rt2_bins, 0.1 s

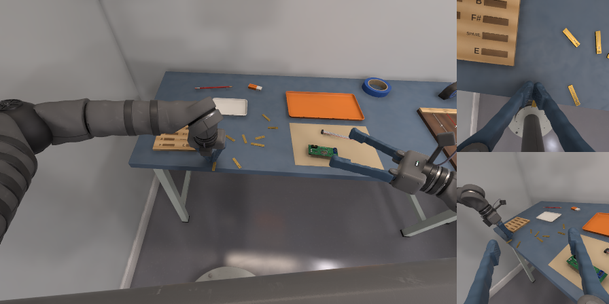R 393 -332 187, 69 70 -18, 69 -71 -14, 124. L 501 18 29, 22 -3 -97, -15 -99 0, 0. Camera 93 -6 617, 58 -5 -81, -8 -100 0

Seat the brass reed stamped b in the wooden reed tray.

0 128 128 128 128 128 128 0 119 129 126 129 138 128 214
